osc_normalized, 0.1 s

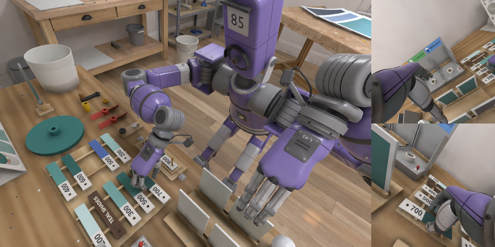R 562 -29 38, 2 0 -100, 100 4 2, 32, tips 15 23 124, 24 70 126, 7 70 125, -10 40 66. L 499 249 299, 0 0 -100, -100 0 0, 96, tips 15 12 123, 21 -106 124, 4 -106 125, -13 -107 122. Base. Camera 741 256 632, -54 -46 -71, -69 72 7

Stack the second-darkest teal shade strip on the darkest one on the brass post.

[-0.006, 0.003, -0.027, 0.000, 0.000, 0.000, 0.33, 0.000, 0.000, 0.000, 0.000, 0.000, 0.000, 0.000, 0.000, 0.000, 0.000, 0.000, 0.000, 0.000, 0.000, 0.000, 0.000, 0.000, 0.000, -1.00, 0.000, 0.000, 0.000, 0.000, 0.000, 0.000, 0.000, 0.000, 0.000, 0.000, 0.000, 0.000, 0.000, 0.000, 0.000]
